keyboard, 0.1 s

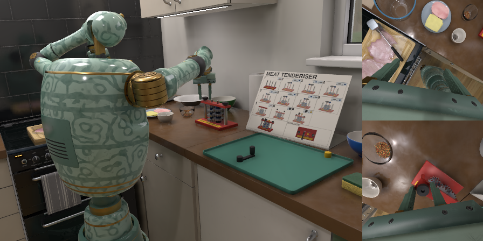R 102 316 1529, 0 100 0, 99 0 -16, 37. L -391 162 1542, 18 96 23, 78 0 -62, 110. Base. Camera 446, -2 27 96, 100 6 0

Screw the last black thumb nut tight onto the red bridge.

R> a1 s1 i1 q12
